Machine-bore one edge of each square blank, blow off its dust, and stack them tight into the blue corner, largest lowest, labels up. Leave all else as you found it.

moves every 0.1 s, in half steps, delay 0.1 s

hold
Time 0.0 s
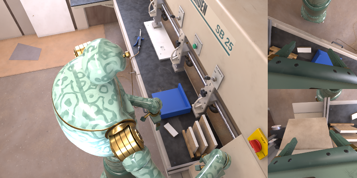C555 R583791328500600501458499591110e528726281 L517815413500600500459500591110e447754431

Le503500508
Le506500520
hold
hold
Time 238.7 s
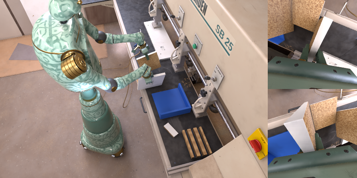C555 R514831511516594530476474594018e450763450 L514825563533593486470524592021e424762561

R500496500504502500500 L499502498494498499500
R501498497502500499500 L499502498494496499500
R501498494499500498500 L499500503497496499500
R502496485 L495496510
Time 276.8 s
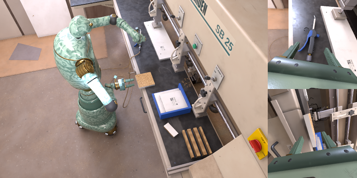C555 R483861530597500525500400499062e443829453 L498840640505571570600500492085e441790649

R534506509
R548508512498500501483
R550504511e527488516
R536500508
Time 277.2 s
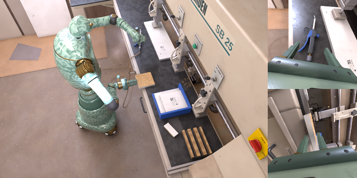C555 R492862532597501525501400500030e447828455 L498840640505571570600500492085e441790649

R517498504
hold
R500498500
R500500500
R500500500500500500469
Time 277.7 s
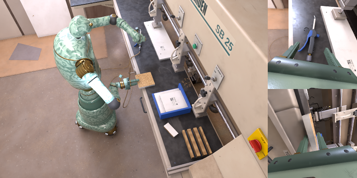C555 R494862533597501525501400500030e448827456 L498840640505571570600500492085e441790649

hold
hold
hold
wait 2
R500472500505500504500
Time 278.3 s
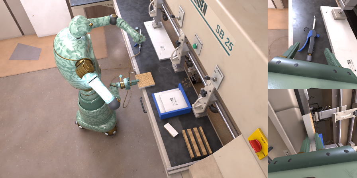C555 R494862533597501525501400500017e448827456 L498840640505571570600500492085e441790649

R506444501513502509500
R515426505526502519500
R522426505540504529500
R525432506547506534500
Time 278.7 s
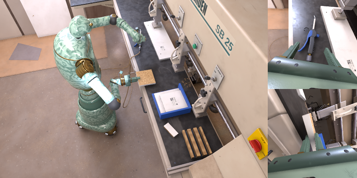C555 R497849533596512524516403483017e450821451 L498840640505571570600500492085e441790649

R523444507550510535500
R523450507550512535500e511480495
R523454507550516535500e513482499
R522456505552518534500
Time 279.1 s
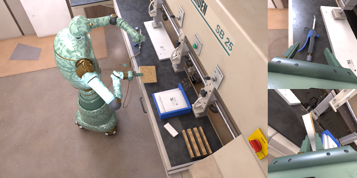C555 R501840535593528523536419453017e451817450 L498840640505571570600500492085e441790649

R518460506555522532500
R515464505557524531500
R515468505559528529500
R512474504562530527500
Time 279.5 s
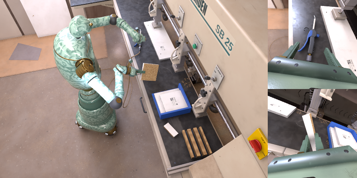C555 R505833536588542523542455421017e453816451 L498840640505571570600500492085e441790649

R508482502564534524500
R501490502567536520500
R498496501568536514500
R493504500568534511500
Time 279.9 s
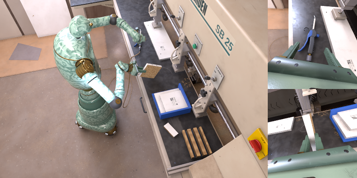C555 R507830536585547522523504403017e452821454 L498840640505571570600500492085e441790649

R487512499570534506500
R483520496567532501500
R481526496567530498500
R479530497565524495500
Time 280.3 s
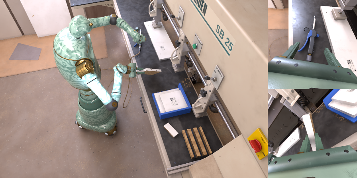C555 R504833536589539523499552414017e444830455 L498840640505571570600500492085e441790649

R476536496564520493500
R475538494563518491500e437526485
R472540494562516490500
R472546494561512488500
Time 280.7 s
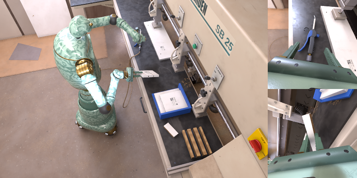C555 R499842535595522524492588453017e427838452 L498840640505571570600500492085e441790649

R472550494561510488500
R471556492561508488500
R472558494556504488500
R479538497535502492500
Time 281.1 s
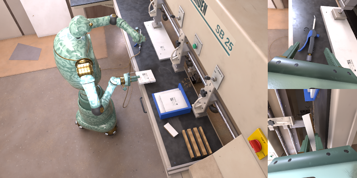C555 R494852533597505524497599490017e416843453 L498840640505571570600500492085e441790649

hold
R500498500502500499500
hold
hold
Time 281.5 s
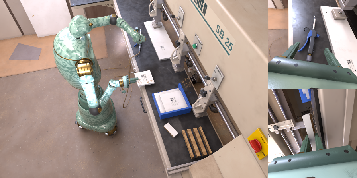C555 R493856533597501524499600501017e411844454 L498840640505571570600500492085e441790649

R499508498
R499518498
R497524499
R498524501e503502505
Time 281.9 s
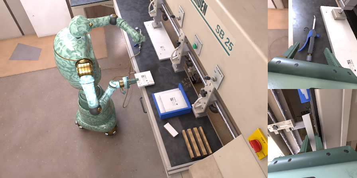C555 R493859533597501524499600500017e410845455 L498840640505571570600500492085e441790649

R498514501
R500504500501500497514
hold
R497498499500500500500
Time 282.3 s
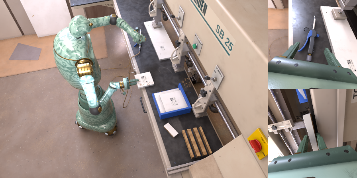C555 R493861533597500524500600501031e411845455 L498840640505571570600500492085e441790649

hold
R500500500
hold
hold
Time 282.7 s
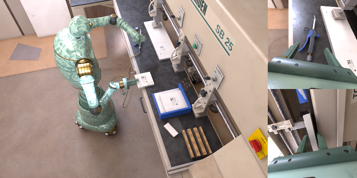C555 R493861533597500524499600501031e411845455 L498840640505571570600500492085e441790649

hold
R474498493 L500532519
R449498487 L502564537500498500497
R446490485500500504500 L498576539
R460480485499500510500 L499566529500500500496
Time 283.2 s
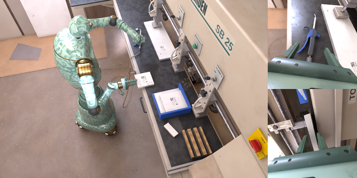C555 R486861532597501524499600501031e406843452 L498849645504571570600500494082e438797650

R490464487498500520500 L500556519
R515450490496500528500e521482477 L500548512
R531446497496498531500e541486486 L501530506501500497500
R539452502494498532500e550494501 L499512503499500498460
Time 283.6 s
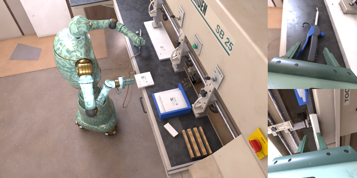C555 R484855529596514524486599499031e407840448 L498859649504571570600501494078e437802649

R546460506492500533500e558504518 L500500500500500500460
R551466510491500531500 L498500501500500500490
R554472515489500531500 L500500500500500500490
R551478518489500531500 L500500500500500500490
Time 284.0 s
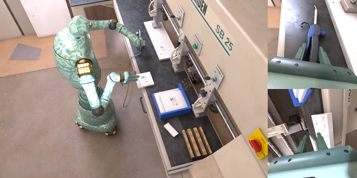C555 R494846530590537524464593494031e419840451 L498860649505571570600500493041e437803649

R532486513493500519500 L500500500500500500490
R511494507498500508500 L498500501500500500490
L497500499499500498490
R497500499500500500500
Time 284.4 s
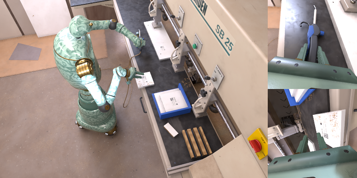C555 R501842533584550521451586489031e428842460 L498860649505571570600500493032e437803649

L500500500500498500500
hold
hold
hold
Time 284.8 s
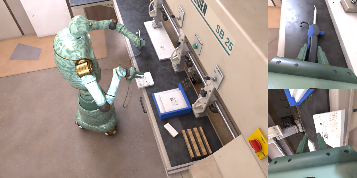C555 R501843533584550521451587488031e428842459 L498860649504571570600500494032e437803649

hold
hold
hold
hold
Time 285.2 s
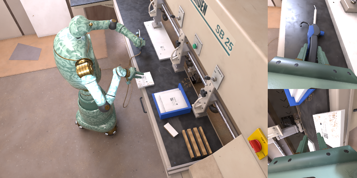C555 R501843533584550521451587489031e428842459 L498860649504571570600500494032e437803649

hold
hold
L498496501
L496470500
L492440498500502500500
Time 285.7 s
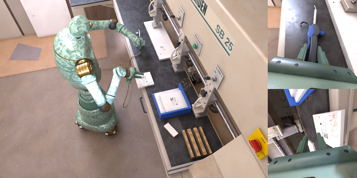C555 R501843533584550521451587489031e428842459 L498859649504571570600500494032e437802650

L487434494495512503500
L485446491490522506500
L481462488484534512500
L476472484482542516500
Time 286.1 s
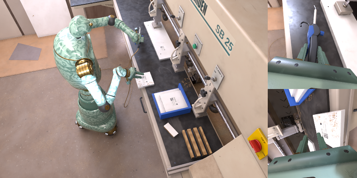C555 R501843533584550521451587489031e428842459 L495848647510575566598502482032e435797656

L468474480482546516500
L464470476482548516500
L460468471482550516500
L461468468483552515500
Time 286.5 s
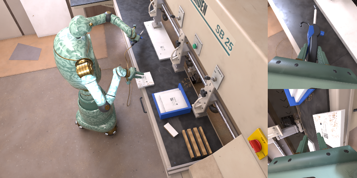C555 R501843533584550521451587489031e428842459 L489843643521584549586509449032e427795666

L462470465485552514500
L461470463485554514500
L462474462484554512500
L467476462486556511500
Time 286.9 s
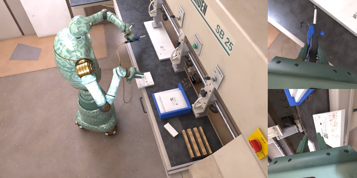C555 R501843533584550521451587489031e428842459 L481837636528591530559509420032e419793673

L469480462486556508500
L472482463486556508500e474514514
L475484464486554508500
R500498500 L475486464485554507500
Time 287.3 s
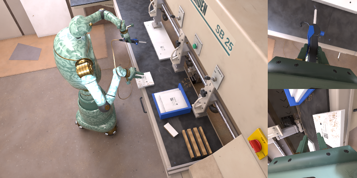C555 R501843533584550521451587488031e428842459 L474833627529595506516501401032e412796678

L475486464486554504500
L476486465486554504500
L478488464486554504500
L479490466483554503500
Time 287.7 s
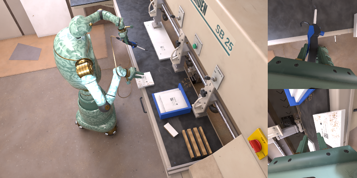C555 R501842533584550521451587489031e428842459 L469831620525596488482492402032e409797679

L479490466482552502500
L478490464482552502500
L477490463483550499500
L477490463482550497500
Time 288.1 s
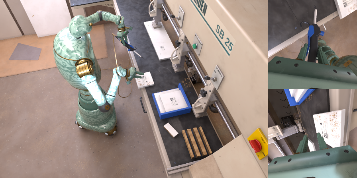C555 R501842533584550521451587489031e428842459 L464829612514593465443479420032e407801679

L477490463480550498500
L479490466480548498500
L486494478486530497500
hold
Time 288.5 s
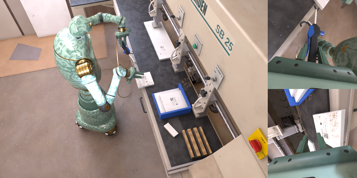C555 R501843533584550521451587489031e428842459 L461827606503587451422471444032e408804678

hold
hold
L494498499
L469498496
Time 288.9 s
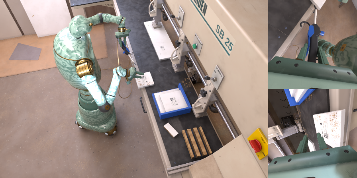C555 R501843533584550521451587489031e428842459 L460827605503587451421471445032e407805678

L439498493
L424498491e457504518
L423498489e458500517
L432498479499502503500
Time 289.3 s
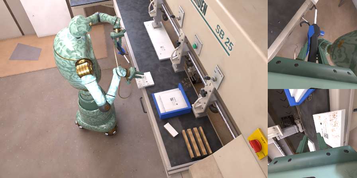C555 R501842533584550521451587489031e428842459 L448828604503587451421472445032e401805680

L444498464
L472498444
L497498431
L518498427
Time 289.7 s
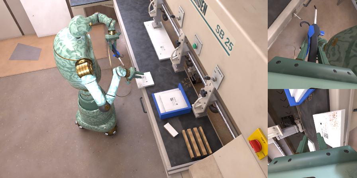C555 R501842533584550521451587489031e428842459 L440828593502587451421471446032e404807678

L529498437
L546498464
L564498493
L574498513
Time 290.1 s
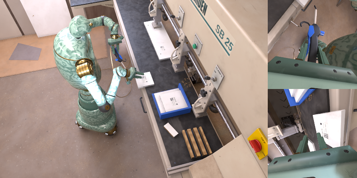C555 R501842533584550521451587489031e428843459 L447828585501587451421471446032e414808672

L574498520
L572498521
L567498520
L543498513
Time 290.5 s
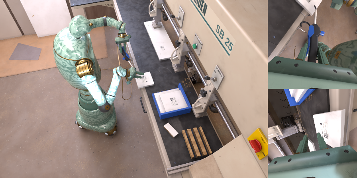C555 R501842533584550521451587489031e428842459 L464828588501587450421470446032e420808667

L518496506
L501496502
hold
hold
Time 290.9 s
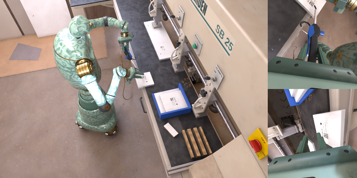C555 R501842533584550521451587489031e428842459 L466827589502587451421471446032e421807667

hold
hold
hold
hold
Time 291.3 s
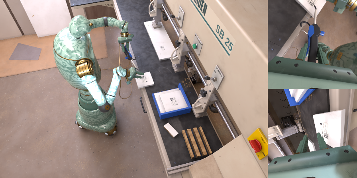C555 R501843533584550521451587489031e428842459 L466827589502587451421471446032e421807667

hold
hold
hold
hold
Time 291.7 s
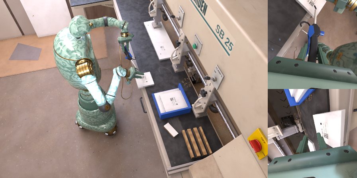C555 R501843533584550521451587489031e428842459 L466827589502587451421471446032e421807667

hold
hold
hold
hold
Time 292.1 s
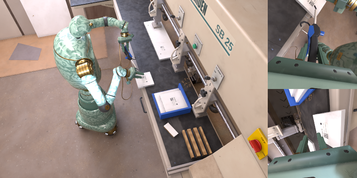C555 R501843533584550521451587489031e428842459 L466827589502587451421471446032e421807667

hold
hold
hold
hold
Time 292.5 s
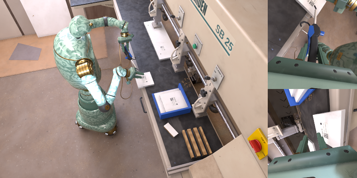C555 R501843533584550521451587489031e428842459 L466827589502587451421471446032e421807667

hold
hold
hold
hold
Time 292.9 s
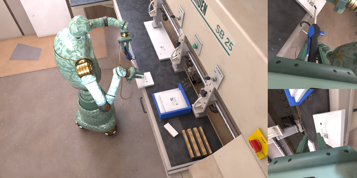C555 R501843533584550521451587489031e428842459 L466827589502587451421471446032e421807667

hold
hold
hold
R467506504498502485504 L513502525509480499500
R435512510498504471521 L529504550517460497500
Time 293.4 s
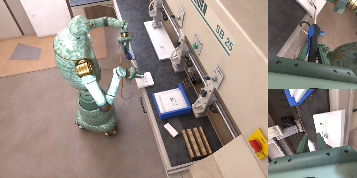C555 R501843533584550521451587489031e428842459 L466827589502587451421471446032e421807667

R424520507500504462500 L533504564520452494500
R433530502503500463510e441494466 L534504566520452494500
R450546496506498464500e454486460 L538506564519452493500
R465556489511496465500 L538506564516450492500
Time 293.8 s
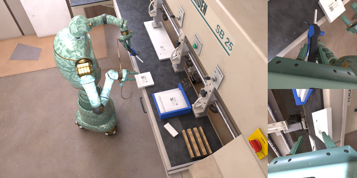C555 R486848534595526519475596490062e413843453 L474829603520593468445483418032e417802672

R479562485515494464500 L535508563515450490500
R492562486516494469493 L535510563515450490500
R517540497512496481500 L535512563515450490500
R539514506505498492477 L535512563514450489500
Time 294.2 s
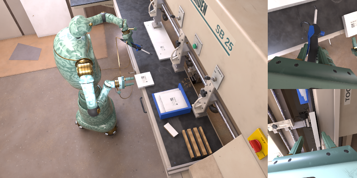C555 R483860531597504523496600498055e409842451 L481831614533593486474494404032e416801674

R550498511 L534514561514448489500e502506496
R545498512 L532518558511448488500
R528498506 L528520553511448488500
R510498501501500502468 L526522550511446488500
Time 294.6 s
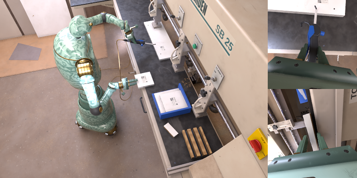C555 R492862533597500524500600501032e413844454 L488835627541591509512504401032e416801673

L522522547511446488500
R500498500500500500500 L518522540510450489500
L510514524506468491500
L503504508502488496500
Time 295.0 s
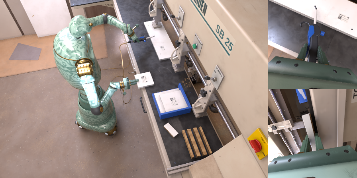C555 R493862533597501524499600501017e414844454 L494840638541586532549509413032e419803670

hold
R497498499
L499496498
hold
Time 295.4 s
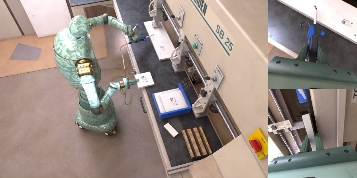C555 R493862534597501524499600501017e414844454 L494840639540585535554509416032e420803670

hold
R497498499
hold
hold
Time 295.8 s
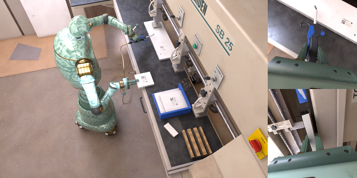C555 R493862534597501524499600501017e414844454 L494840639540585535553509416032e420803670

hold
R504472483497498495500 L504510514504476495500
R511450465492494491500 L510520527508454490500
R530452439486490485500e531442433 L511524529509444487500
